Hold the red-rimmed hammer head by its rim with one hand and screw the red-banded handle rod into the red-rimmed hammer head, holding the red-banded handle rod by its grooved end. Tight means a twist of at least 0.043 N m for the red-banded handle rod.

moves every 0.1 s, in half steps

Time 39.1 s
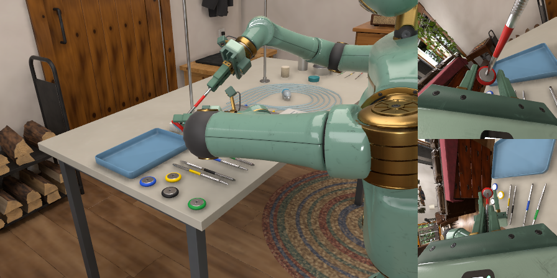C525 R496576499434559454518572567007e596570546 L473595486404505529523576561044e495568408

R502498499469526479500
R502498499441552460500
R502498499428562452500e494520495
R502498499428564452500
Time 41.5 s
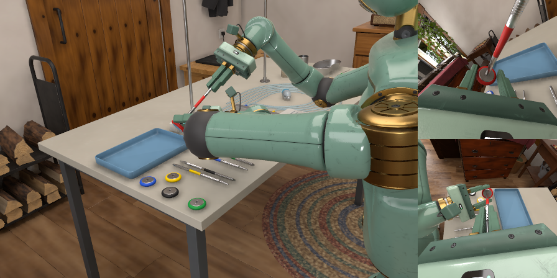C525 R496576499434559454431474567007e584594532 L473595487404505529522576560044e495568409

R500500497427564451500e478524471
R500500497427564451500
R500500497427562451500
R502500499432558454500
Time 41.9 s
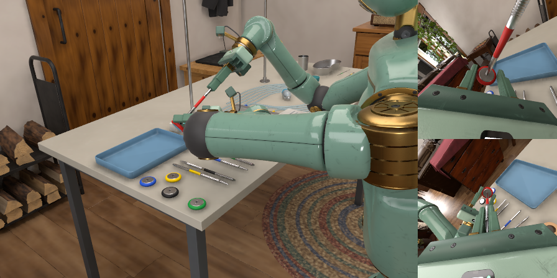C525 R496576499434559454473538588007e580598526 L473595486404505529522576561044e495568408

R503500498458536472500
hold
hold
hold
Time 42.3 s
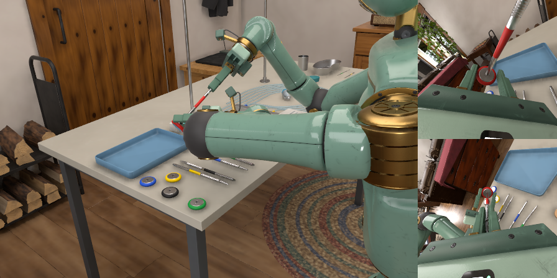C525 R496576499433559454486550585007e578600524 L473595486404505529522576561044e495568408

R500500497499498498511
hold
R502498499500500500500
hold
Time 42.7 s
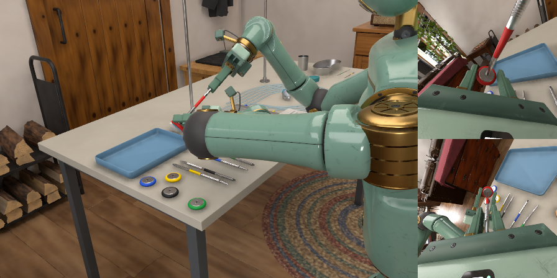C525 R496577499434559454486551585018e578600524 L473595486404505529523576561044e495568408

R500498500517484512500
R500498500547458532500
R503498500565442546500e516484523
R503496500572436551500
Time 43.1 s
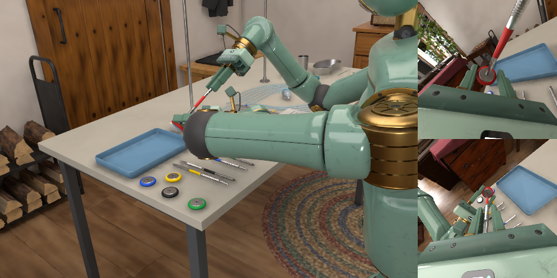C525 R496577499434559454449510586018e580597527 L473595486405505529523576561044e495568408

R502498499572436551500
R502498499572436551500
R502498499573436549500
R500498500573436549500
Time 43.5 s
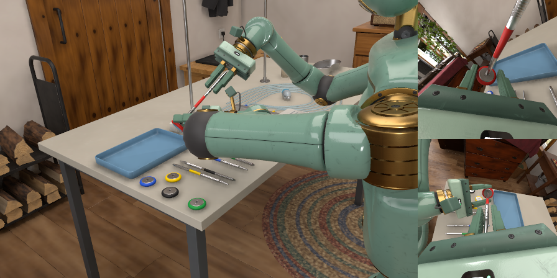C525 R496577499434559454425447540018e585592533 L473595486404505529523576561044e495568408

R501498502572436551500
R503498500572436551500
R502498499572436551500e511482514
R502498499573436549500
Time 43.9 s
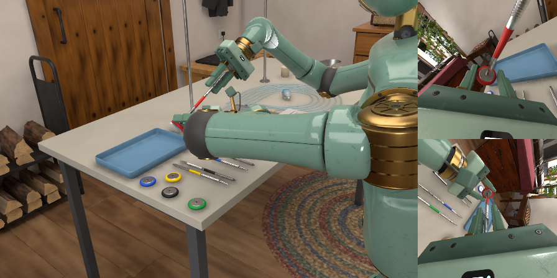C525 R496577499434559454450419468018e588588537 L473595486404505529523576561044e495568408

R500498500573436549500
R502496499572436551500
R502498499572436551500
R502498499573436549500
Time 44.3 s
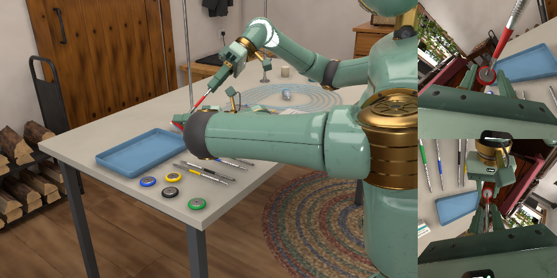C525 R496577499434559454508445417018e591583540 L473595486404505529523576561044e495568408

R502498499573434549500
R503498500573434549500
R501498502572436551500
R500498500572436551500
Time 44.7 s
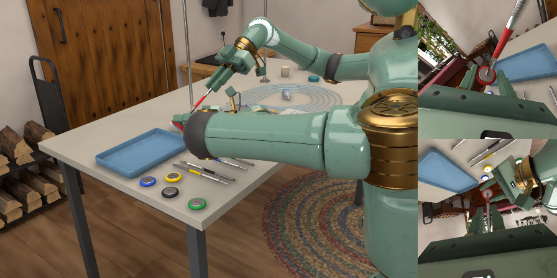C525 R496577499434559454561507421018e593578543 L473595486404505529523576561044e495568408

R502498499573436549500
R502498499573436549500
R502498499573434549500
R502498499573434549500
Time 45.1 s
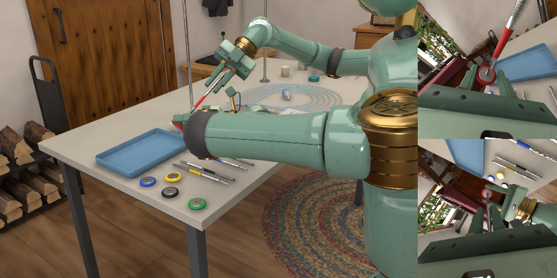C525 R496577499434559454573564477018e594574544 L473595486404505529523576561044e495568408

R502498499573436549500
R502498499573436549500e504494502
R502498499573436549500
R500498500573434549500
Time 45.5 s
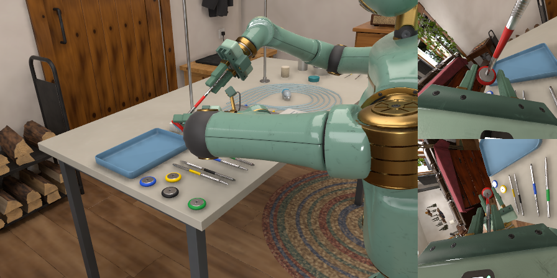C525 R496577499434559454537579548018e595572545 L473595486404505529523576561044e495568408

R500498500556450537500
R502500499526476518500
R502498499506494505500
hold
hold
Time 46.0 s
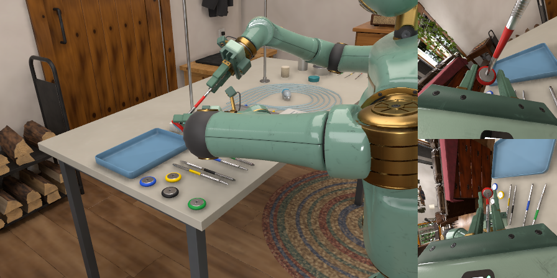C525 R496577499434559454517572567018e596571546 L473595486405505529523576561044e495568408

R503498498
R503498498501502502500
R503500498
hold
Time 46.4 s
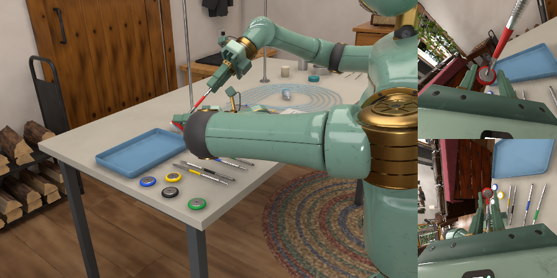C525 R496577499433559455517572568018e596571546 L473595486404505529523576561044e495568408

R503500498498502501500
R502498499498502501482
R502498499
hold
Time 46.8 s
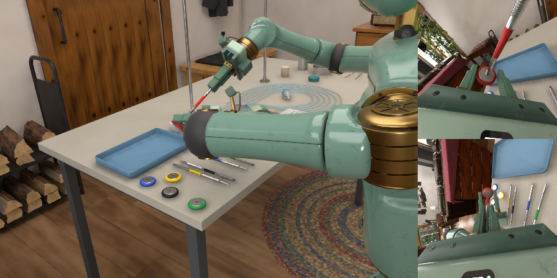C525 R496577499432558455518572567007e597571546 L473595486404505529523576561044e495568408

hold
R502498499496504498500
R502498499470526480500
R500498500439550461500
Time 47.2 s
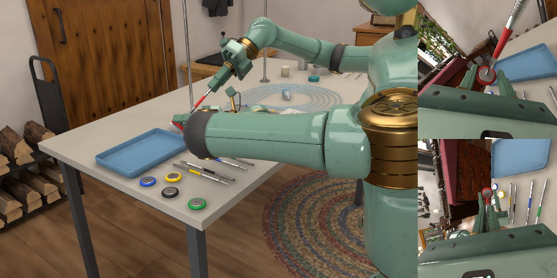C525 R496577499432559455528577558007e597572546 L473595486405505529523576561044e495568408

R500498500426562453500
R502500499426564453500
R500498497426564453500
R500498497425564452500
